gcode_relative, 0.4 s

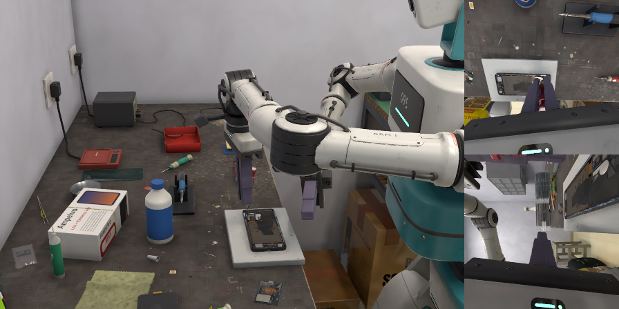R 310 -3 86, 15 99 -6, -16 -3 -99, 0. L 440 -91 73, -7 -3 -100, 32 -95 1, 11. Base. Camera 432 973 646, 3 -91 -41, -100 -4 1

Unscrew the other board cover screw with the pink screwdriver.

T1 G91 G1 X0.0 Y0.0 Z0.0 A0.0 B0.0 C0.0 S0.2
T2 G91 G1 X-2.4 Y2.1 Z0.1 A0.2 B0.0 C50.3 S0.0
